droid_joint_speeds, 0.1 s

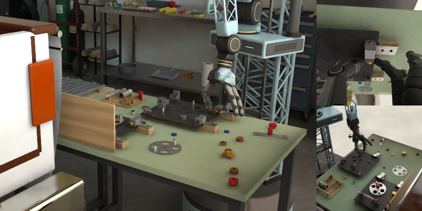R joints -19 40 14 142 34 -22 -115, 465 239 49, 29 10 -95, -34 94 0, 26, tips 0 -26 176, 30 107 170, 0 23 178, -30 106 170. Torso joints 571. Base. Camera 1804 1549 674, -59 -75 -32, -79 61 2

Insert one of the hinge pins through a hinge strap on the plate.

[-0.02, -0.09, -0.03, 0.02, 0.03, 0.07, -0.02, 0.80, 0.000, 0.000, 0.000, 0.000, 0.017, -0.015, 0.000, 0.000, 0.000, 0.000, 0.027, -0.023, 0.001, 0.000, 0.000, 0.00]
